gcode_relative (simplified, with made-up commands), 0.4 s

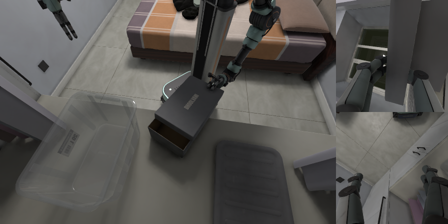R 656 -238 314, 0 0 -100, 0 100 0, 126, tips 0 -75 146, 12 74 147, -12 74 147. L 216 349 116, 93 21 32, 31 8 -95, 0, tips 0 7 144, 12 -7 146, -12 -7 147. Camera 659 647 731, -27 -44 -86, -82 57 -3

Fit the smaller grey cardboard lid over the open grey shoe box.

T2 G91 G1 X0.0 Y0.0 Z0.0 A0.0 B0.0 C0.0 S5.5
T2 M100 (thumb) 0.0 16.7 5.7
T2 M100 (index) 0.0 -20.8 8.3
T2 M100 (middle) 0.0 -21.5 8.5
